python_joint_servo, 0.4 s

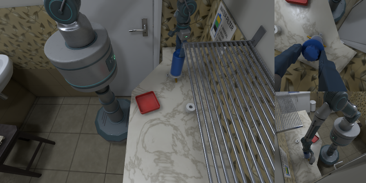R joints -12 49 104 -1 26 -3, 561 108 218, 0 -1 -100, -27 96 -1, 55. Torso joints 444. Camera 436 -597 798, -14 55 -83, 99 10 -10
arm.servo_j([-0.203, 0.860, 1.814, -0.013, 0.462, -0.058])
arm.gripper.move(0.055)
torso.move(0.444)

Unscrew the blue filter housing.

arm.servo_j([-0.185, 0.889, 1.739, -0.003, 0.507, 0.848])
